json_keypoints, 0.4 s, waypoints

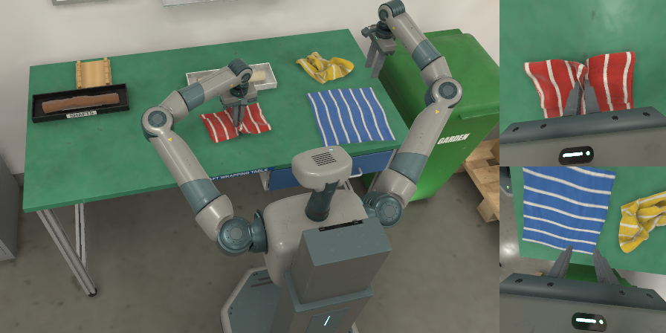R 640 -429 1020, 0 0 -100, 100 1 0, 50. L 600 108 874, 1 0 -100, -13 99 0, 9. Base. Camera -575 408 2195, 58 -18 -80, -23 -97 5
{"right": {"points": [639.3, -429.6, 1140.2, 605.0, -429.7, 1020.1, 674.6, -429.2, 1020.4]}, "left": {"points": [598.8, 108.0, 994.3, 597.7, 122.2, 874.2, 601.3, 93.2, 874.3]}, "base": [0.0, 0.0, 0.000]}

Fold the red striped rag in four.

{"right": {"points": [639.6, -429.0, 1140.3, 605.5, -429.3, 1020.1, 675.0, -428.8, 1020.5]}, "left": {"points": [598.5, 112.5, 992.3, 597.1, 124.0, 872.2, 599.9, 100.1, 872.3]}, "base": [0.1, 0.2, 0.000]}
